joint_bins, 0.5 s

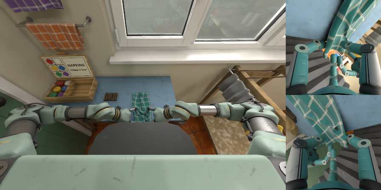R joints 53 46 -93 130 -146 47 54, 323 -24 37, 9 69 -72, -90 -24 -35, 39, tips 0 -29 146, 24 14 146, -23 13 146. L joints 50 47 -92 129 -145 45 52, 324 32 24, 10 -69 -72, 91 -23 35, 36, tips 0 27 144, 22 -13 143, -22 -12 143. Torso joints 375. Base. Head 0 54. Camera 97 0 619, 58 0 -82, 0 -100 0

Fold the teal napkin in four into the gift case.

132 129 128 123 139 124 122 52 128 131 127 125 126 127 131 126 127 131 132 129 133 131 131 127 67 128 131 131 134 125 132 122 125 133 128 128 128 128 128 128
